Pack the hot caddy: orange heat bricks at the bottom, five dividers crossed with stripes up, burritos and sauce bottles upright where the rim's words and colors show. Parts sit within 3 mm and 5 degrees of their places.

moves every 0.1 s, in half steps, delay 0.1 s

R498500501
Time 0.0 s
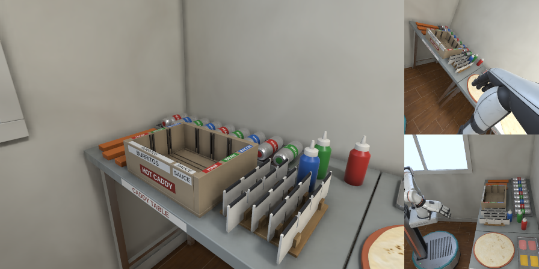C521 R524518235500600500540500592136t521485675i530648677m506649678r482650673l460647646e414457224

Ri499500500m500497500
Ri497500500m500473498r500485502l500497502
Ri494500500m501438479r501441491l502469509
Ri493500499m502424446r502417458l509424494
Rm503446440r503431425l510415454
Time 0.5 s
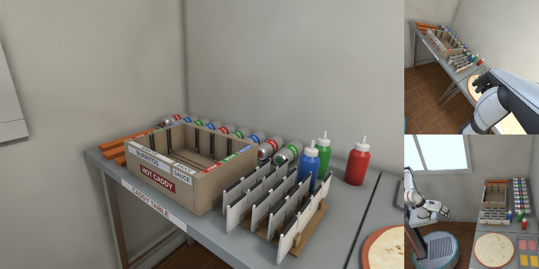C521 R524518235500600500540500592126t521485675i527648677m506616673r482625674l461637651e414457224

Rm502478458r502469435l506447436
Rl501487452
Rm500498491r501500492l500501479
Rm500500493r501500497l501501493
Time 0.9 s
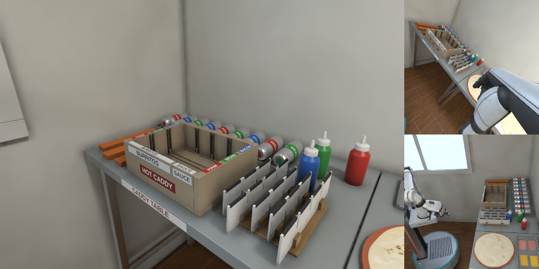C521 R524518235500600500540500592097t521484675i522643678m509562612r485557597l469554593e414457224

B502502499
Rl501501498 B507506496
R499498503 B513512492
Rl500500499 B520518488
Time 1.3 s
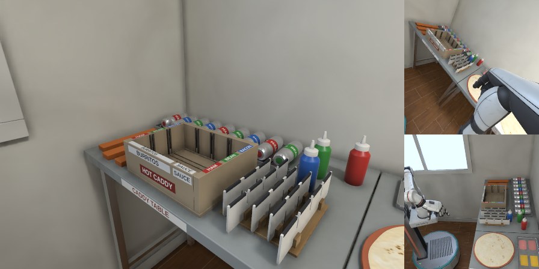C521 R523518235500600500540500592097t521484675i522643678m509562605r486557594l470555586e414457226

B527524484
B533529480
B538534477
B542537475
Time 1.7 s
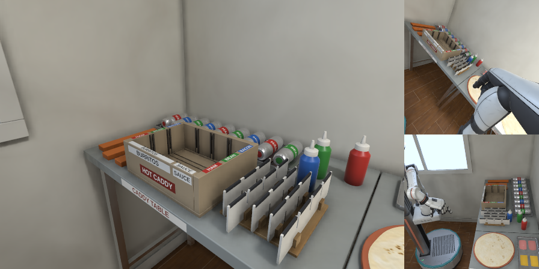C521 R520518244500600500544500590097t521484675i522643678m509562605r486556594l470555585e410457239

B547541472
B550543470
B551545469
B553546468
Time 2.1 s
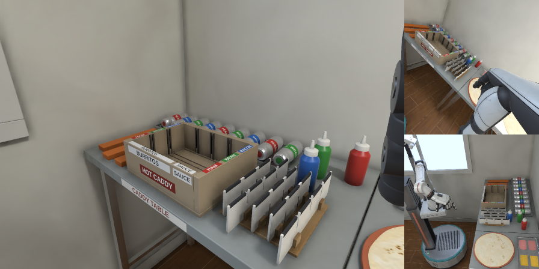C521 R514518259500600500552500586097t521484675i522643678m509562605r486556594l470555585e404457263

B553546468
B552545469
B550544470
B548541471
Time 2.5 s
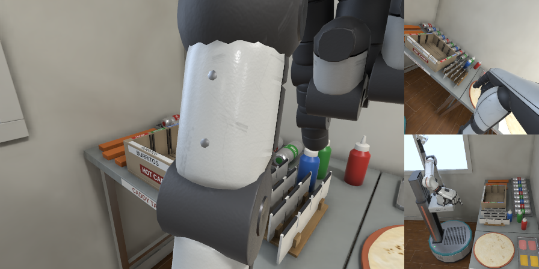C521 R509518278500600500560500580097t521484675i522643678m509562605r486556594l470555585e400457292

B544539473
B540536476
B535531479
B530526482
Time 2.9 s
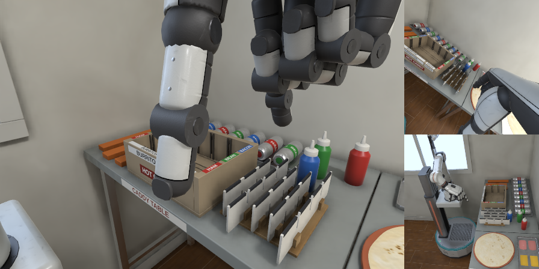C521 R506518293500600500566500575097t521484675i522643678m509562605r486556594l470555585e399457316

B524521485
B517516489
B510509494
hold
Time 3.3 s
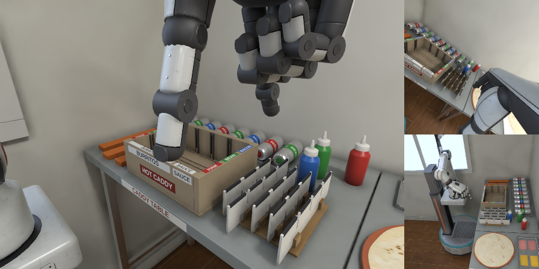C521 R506518302500600500569500572097t521484675i522643678m509562605r486556594l470555585e399457330

hold
hold
hold
hold
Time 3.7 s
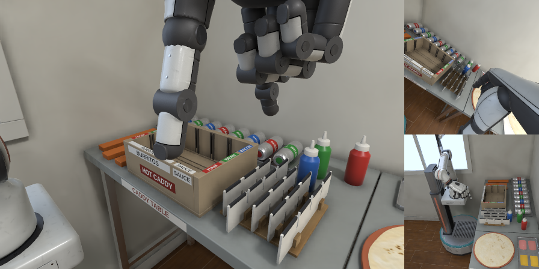C521 R506518302500600500569500572097t521484675i522643678m509562605r486556594l470555585e400457331

R487502527501494501500t500503501i500499500
R474508553503486503500t500508501i500493500
R463514577503480503500t500511501i500491499
R457520591503476506500t500512500i500492499
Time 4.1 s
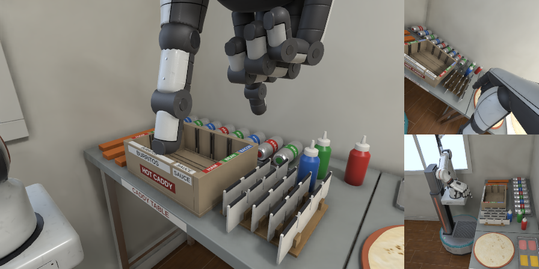C521 R503519308499600501566500575091t522488676i522639679m509562605r486556594l470555585e397457333

R453524598504474507500t500512500i500492499
R453526598504474507500t500513500i500488500
R453526598506476506500t500513500i500487500
R455526597507476507500t500512500i500487500
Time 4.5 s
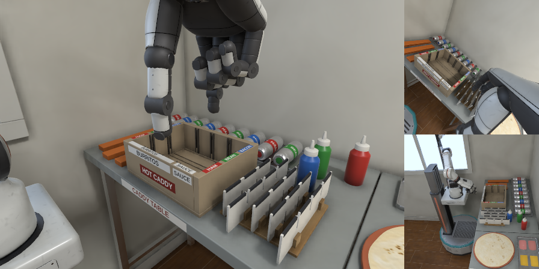C521 R493524328495600502551501586069t522504677i522626678m509562605r486556594l470555585e389457337

R455526597506476509500t500511500i500487500
R456528598504474507500t500510500i500488500
R456528595504474507500t500510500i500495500
R456528595506476509500t500510500i500496500
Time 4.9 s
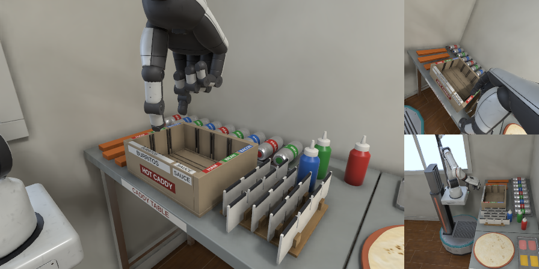C521 R483530350490599502534501594045t522519677i522609678m509562605r486556594l470555585e383458337

R456530598506476509500t500501500i500496500r500501500
R455530600504476507500t500508499i500487498m500500497r500501497l501501497
R455528597504476507500t499502500i499498500m500500501r499500500l501500500
R455530597504476507500t500508499i500495499m501500500r499500500l500500499
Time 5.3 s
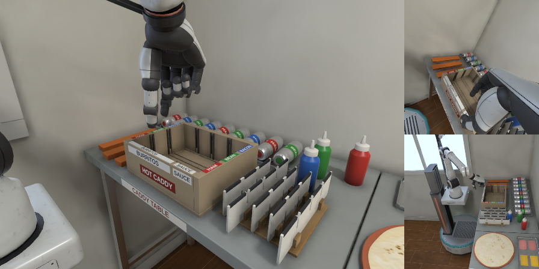C521 R474536371484599501516502599034t522526676i522602678m509562604r486557593l470556584e382458335

R456532598504476507500t500500501i500505501m500500502r500500502l500499501
R455530597504476507500
R455530597504476507500i499504501
R456532598504476507500t500499500
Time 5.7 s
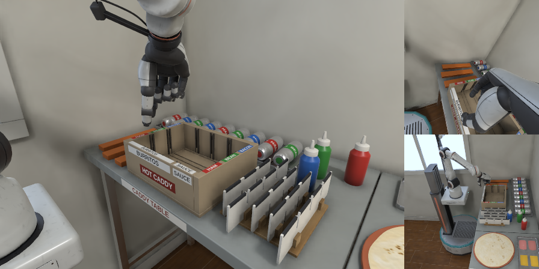C521 R464543391478598498497502600031t521530677i522603678m509562605r486557594l470555584e387457333

R456532598503476509500
R456532595501476507500
R457532597503478506500
R456534598503478506500
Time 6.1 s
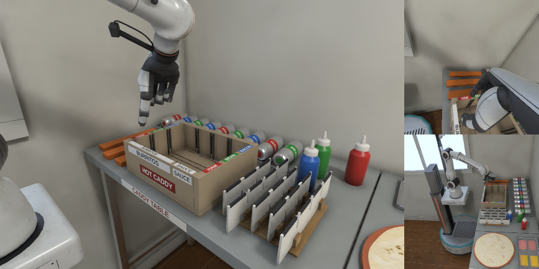C521 R454550412474596492478502597032t521529677i521604678m509562605r486557594l470555584e397457337

R455534597501478507500
R455536597501478507500
R455536597501476507500
R455538597501476507500
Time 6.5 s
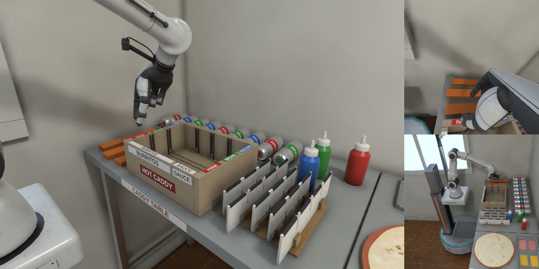C521 R444558433471595486461502592033t521529677i521604678m509562605r486557594l470555585e409459349

R455538597500478506500
R456540595500478506500
R456542595500478506500
R457544594500478506500
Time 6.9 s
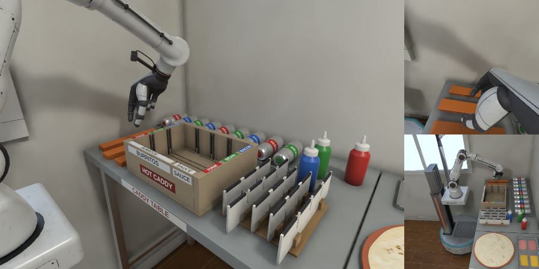C521 R434566454470593478444502583033t521529677i521604678m509562605r486557594l470555585e418467367

R457548591500478506500
R459552587500480506500
R466554566501486504500
R477548545501490501500
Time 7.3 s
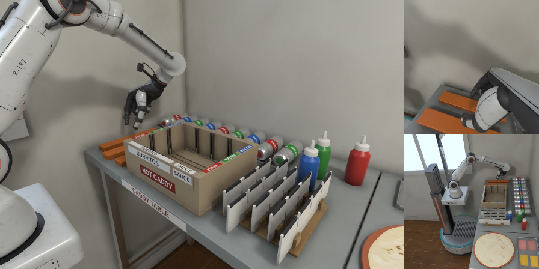C521 R425576473471591470431501572033t521529677i521604678m509562605r486557594l470555584e423481388

R490528521501496501500
R497508506
hold
hold
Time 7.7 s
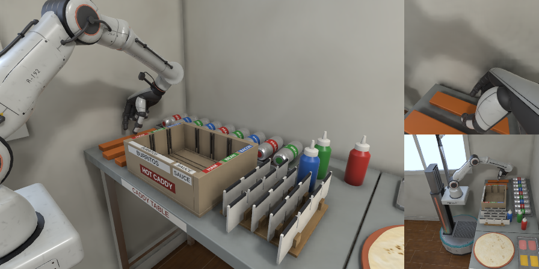C521 R422583479471590468427501569033t521529677i521604678m509562605r486557594l470555584e424488395

R501500499
hold
R503498497
hold
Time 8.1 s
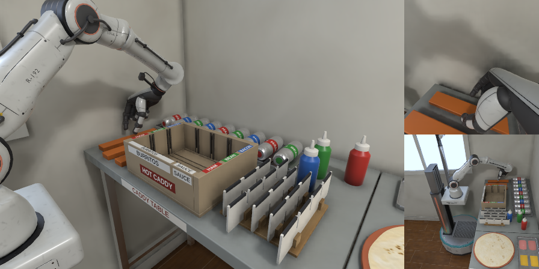C521 R422583480471591469428500569033t521529677i521604678m509562605r486557594l470555585e424488395

R501498496
hold
hold
hold
R499514496
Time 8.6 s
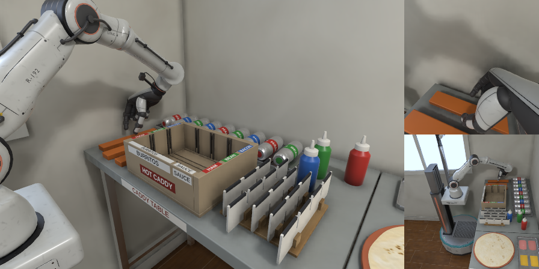C521 R423583479471591469428500569033t521529677i521604678m509562605r486557594l470555584e424487395

R497532494503500500500
R497542494
R499538496t500504500i500496500
R500524497t500506500i500494500
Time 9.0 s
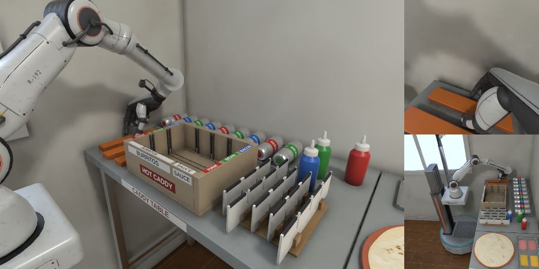C521 R422590479471591470428500569032t521529677i521604678m509562605r486557594l470555584e425489396

R500510497t500506500i500494500
Rt500505500i500494500
Rt500499500i500494500
Rt500505499i500493499r500500499
Rt501516496i502484496m500500496r500501496l501501497
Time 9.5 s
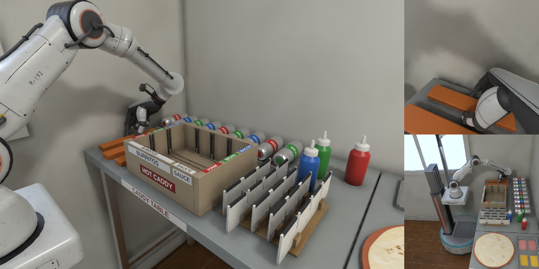C521 R422593479471591470428500569025t522533677i521598679m509562605r486557594l470555584e425490397

Rt502528492i503476492r500500496l501501496
Rt502529492i504474492m500500495r500500496
R500496497t502529492i504473492m500500495r500500496l501501496
R499494496r500500496
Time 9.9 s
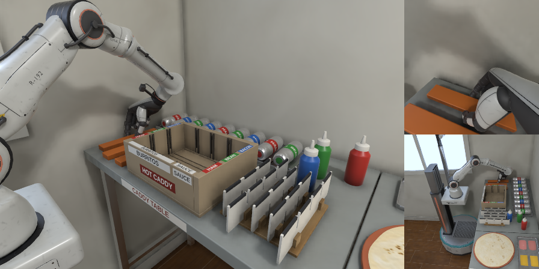C521 R422593479471591470428500569022t522536676i522596678m509562600r486557589l470556581e425490397

Rm500500496r500501496l501501497
Rm500500496r499501496l500501497
hold
Rm500500496r499501496l500501497
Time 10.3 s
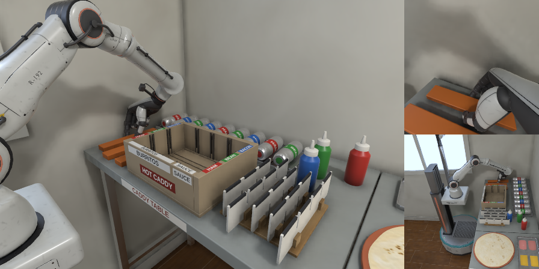C521 R422593479471591470428500569022t521536676i522596678m509562595r486558584l470558576e425490396

R500480497m500500496l500501497
R500454497
R509426492500504500500t503528492m500502498r500502498l500501498
R524406479500512500500
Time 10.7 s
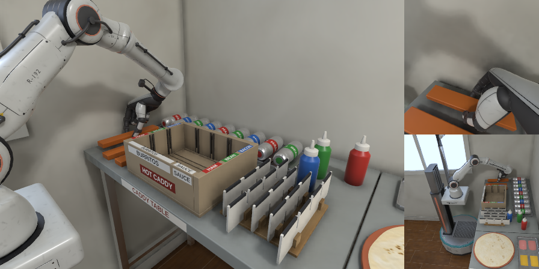C521 R422587479471591470428499569022t521536676i522596678m509562590r486559581l469559573e424488395

R540406464501522501500
R555420450503530503500
R562440443503536503500
R565452440503538503500
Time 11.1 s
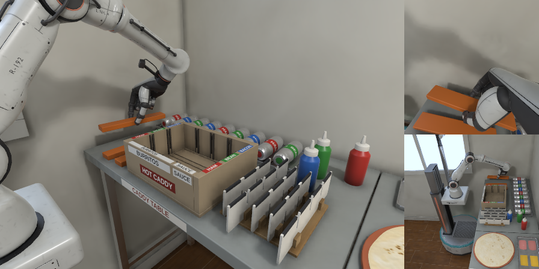C521 R431569471465591478442497581023t521536676i522597678m509564590r486560580l469560572e423477383

R563462439501536501500
R563468439501536501500
R562474440501538501500
R562478440501538501500
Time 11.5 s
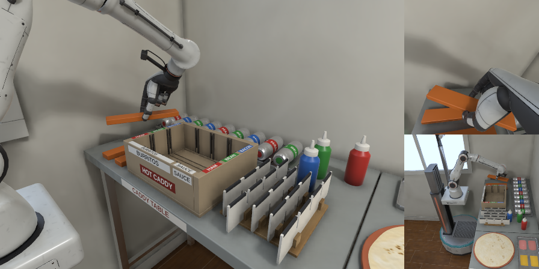C521 R445561459459591491468495595023t521536676i522597678m509564590r486560580l469560572e421468367

R562482440501536501500t504528492m500500499r499501499
R560484442501536499500
R562486440501536499500
R559488440501536499500
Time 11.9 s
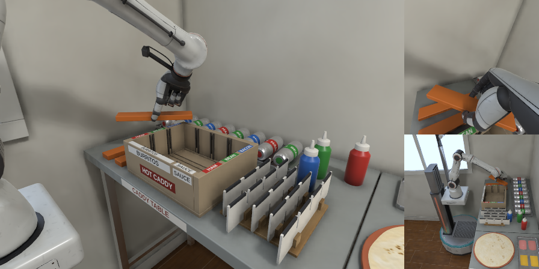C521 R458558447457590505496492600023t522536676i522597678m509564589r485561579l469560572e417463355

R562492440501536499500
R559492443503536497500
R559494443503536497500
R558496442501538499500
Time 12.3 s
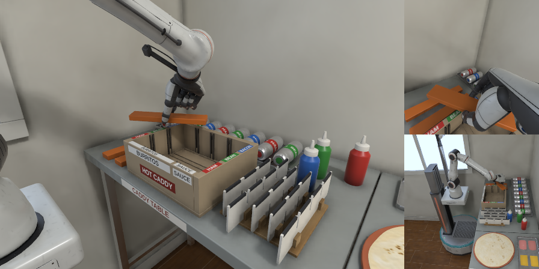C521 R472557435461590520524490596023t522536676i522597678m509564589r485561579l469560572e412460346

R558498442501538499500
R558500442501536496500
R558504442501536496500
R557506444500536497500
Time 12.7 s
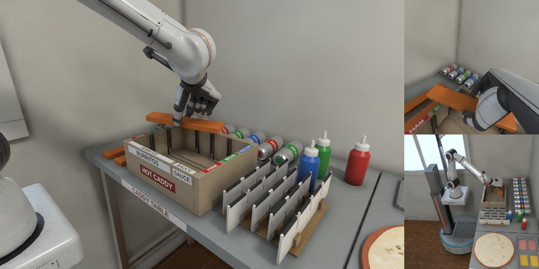C521 R485557423469590532550487585023t522536676i522597678m509564589r485561579l469560572e407458341

R550510451500532497500
R539514462500526497500
R520514478500516497500
R509506492
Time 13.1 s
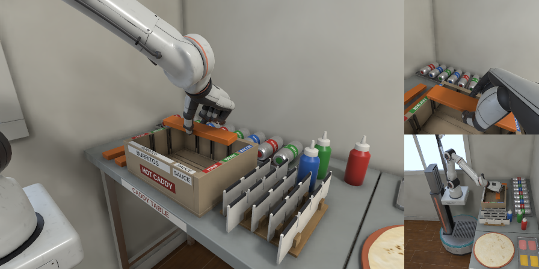C521 R495560414477589539568486572023t522536676i522597678m509564589r485561579l469560572e404458338

hold
hold
hold
hold
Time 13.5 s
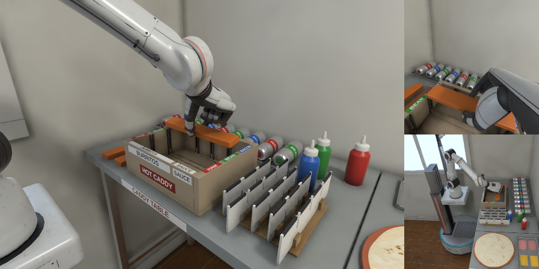C521 R496561414479590539569486571023t522536676i522597678m509564589r485561579l469560572e404458338

hold
R499496501
hold
R497498500
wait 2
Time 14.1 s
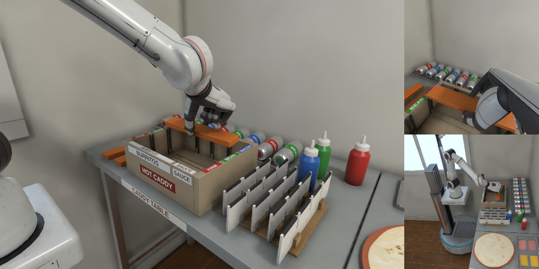C521 R496561414479590538568486572023t522536676i522597678m509564589r485561579l469560572e404458338

R500526500500502500500
R501558501
R500586500500502500500
R499596499
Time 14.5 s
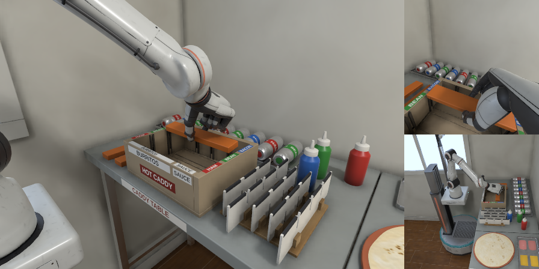C521 R496567414479590538569486571023t522536676i522597678m509564589r485561579l469560572e408458339

R499590499
R499572499t503521495i503479494
R499542499t501507499i501493499
R499514499t500499500i500501500
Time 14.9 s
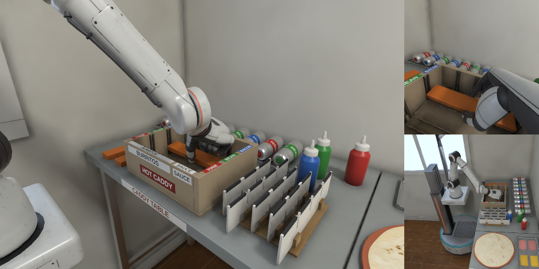C521 R496586414478590538569486571023t522536676i522597678m509564589r485561579l469560572e420462343

Ri500501500
Rt499498500i500501500
Rt499498500i500501500
Rt499497500i500502500
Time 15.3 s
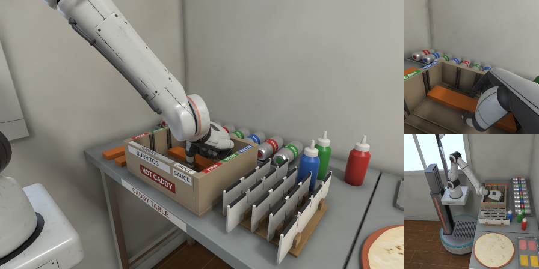C521 R496588414479590539569486571027t522534677i522600679m509564589r485561579l469560572e422462343

R497496497t500498500
R496490496507500493500t500499500m500499502r500499501l500499501
R494486494516500485500m500499508r501498506l500498505
R493484493520500481500m500499508r501498505l500498504
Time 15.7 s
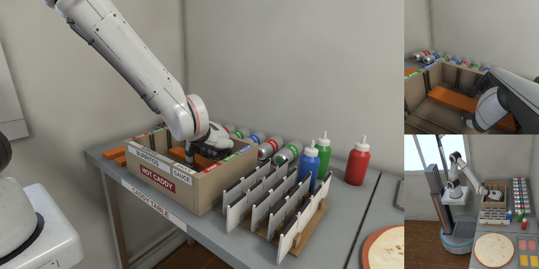C521 R496587414481590540569483570030t522531677i522602679m509564589r485560579l468559572e421462343

R494486494520500481500t500503500i500495499m500499514r501498513l501497511
R501494499516500488500t500509500i500493499r500498510l502498509
R504500504510500493500t500511500
R506502506507500496500t499499500i499496500r499500502
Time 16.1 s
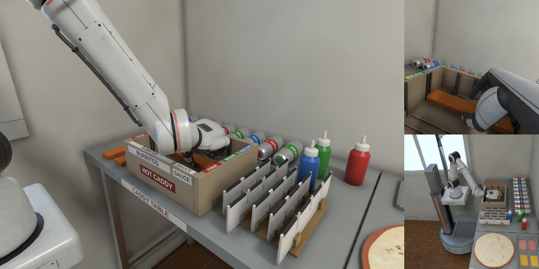C521 R496584414493585552566465567024t522534677i522598678m509561604r487557592l469555583e421462342

R506502506506500494500t500494500i500497500
R507502507506500494500i500496500
R506502509506500494500t500502500i499500500
R506500509506500494500t500509499i500496499m500500499r500500498l500500499
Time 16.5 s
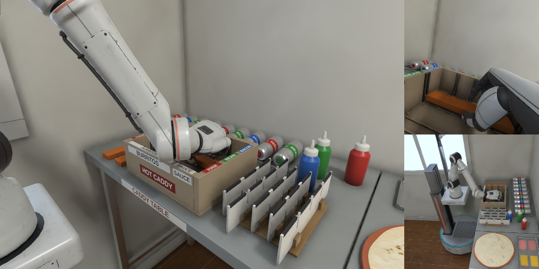C521 R497585416496583555564460565023t521533677i522593678m509562605r486557594l470556585e424463342

R506500506506500497500m500500497r500501497l500500497
R504500504504500499500t501509499i501495499m500500496r500501496
R503498503503500497500m500500497l501500497
R496494499t500505499i500498500m500500498r500500498
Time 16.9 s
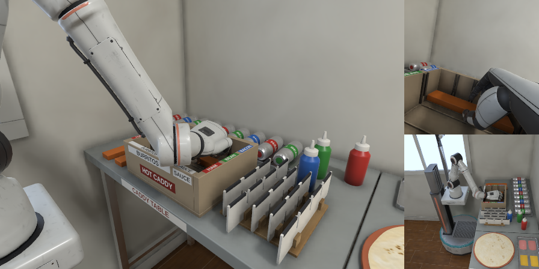C521 R499585417498581558563456564015t522539676i522589677m509562603r486557591l470556582e427464343

R492492494t500504499i500498500
R493494493t500504499i500498500m500500499
Rt500504499i500496499m500500498r500501499l500501499
Rt499498501i499503501m499500505r500500505l500500504
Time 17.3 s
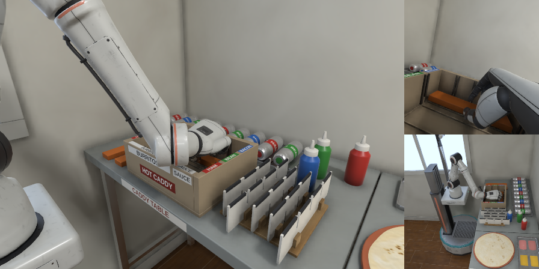C521 R498584417499581559562455564008t522545675i523587677m509562601r486557589l470556581e426463343

Rt500501500i500499500m499500505r500500504l500499503
R500496500t499497501i499504501m499500505r500499504l500499504
R499484501497502497500t500498501r500500501
R499472504494504494500
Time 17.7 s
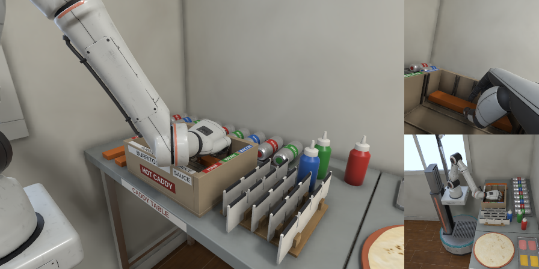C521 R498584417499581559563455564008t522545676i522587677m509561605r486557593l470555584e426463343

R498470507492506491500
R498476510487506487500i500501500l501500500
R498486510487506487500
R497494508490506490500
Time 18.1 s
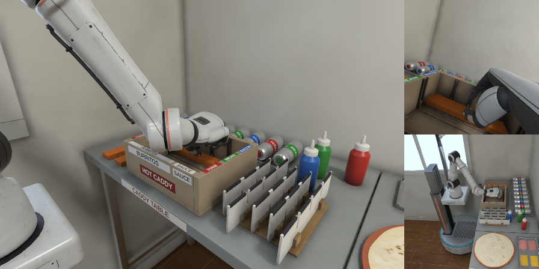C521 R498579418506584553562455564012t521543677i522589678m509561606r486557594l470555585e416460342

R499508504i500501500m499500500
R499520499
R499524499
R499520499i500501501
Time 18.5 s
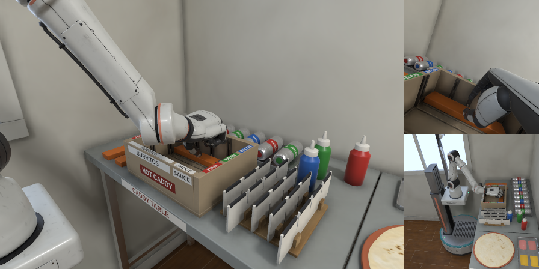C521 R498580419511586549562455564012t521543677i523589678m508562606r486557594l470555585e414460342

R500514500i501501501m499500500
R500512500
R503508500m499500500
R503502497i501500500m499500500
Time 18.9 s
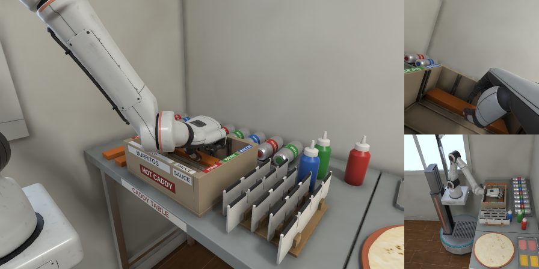C521 R498584419511586550562455564011t522544676i524590679m507562606r486557594l470555585e418461343

R506502497t499499500m499500500
R506502497i501500500m499500500
Rt497498501
R504500499m499500500
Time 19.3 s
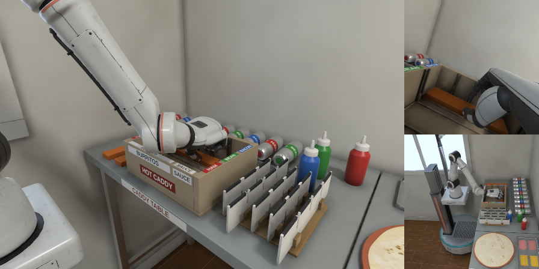C521 R499584418511586550562455564011t524543676i525590679m506562606r486557594l470555585e419461343

R503492500t495498501
R501482499t495499500i501500500
R501472499t495500499m499500499
R501468499t500500499
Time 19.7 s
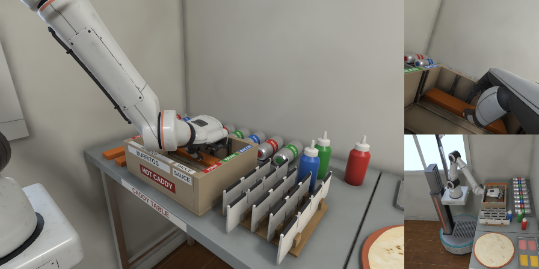C521 R500583418511586549562455564013t520542677i526590679m506562606r486557594l470555585e417461343

R500478500t502501500i500501500
R499490499m499500500
Ri500501500
Ri501501500m499500500
